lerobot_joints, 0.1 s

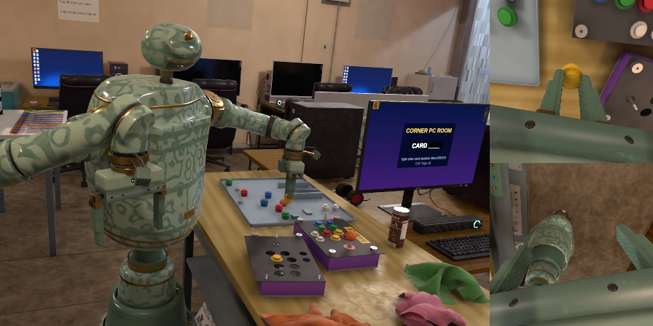R joints -41 77 70 131 158 -146 114, 274 -435 1111, 0 1 -100, -40 -92 -1, 110. L joints 64 60 -60 126 122 -124 -43, 375 265 993, -1 0 -100, 54 -84 0, 21. Torso joints 361. Base. Camera 742 -1028 1463, -37 89 -27, 91 40 7
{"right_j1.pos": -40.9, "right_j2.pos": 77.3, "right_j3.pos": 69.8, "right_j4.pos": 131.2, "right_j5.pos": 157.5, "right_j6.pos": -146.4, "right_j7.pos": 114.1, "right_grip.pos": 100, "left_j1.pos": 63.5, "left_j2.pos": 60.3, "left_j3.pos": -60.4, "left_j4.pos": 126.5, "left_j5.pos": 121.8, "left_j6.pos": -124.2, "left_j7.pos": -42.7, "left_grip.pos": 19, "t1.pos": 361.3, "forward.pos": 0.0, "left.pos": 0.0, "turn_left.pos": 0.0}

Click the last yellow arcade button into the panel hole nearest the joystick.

{"right_j1.pos": -40.9, "right_j2.pos": 77.2, "right_j3.pos": 69.8, "right_j4.pos": 131.1, "right_j5.pos": 157.6, "right_j6.pos": -146.4, "right_j7.pos": 114.0, "right_grip.pos": 100, "left_j1.pos": 67.1, "left_j2.pos": 50.0, "left_j3.pos": -63.7, "left_j4.pos": 122.0, "left_j5.pos": 122.1, "left_j6.pos": -127.9, "left_j7.pos": -44.1, "left_grip.pos": 0, "t1.pos": 361.3, "forward.pos": 0.0, "left.pos": 0.0, "turn_left.pos": 0.0}
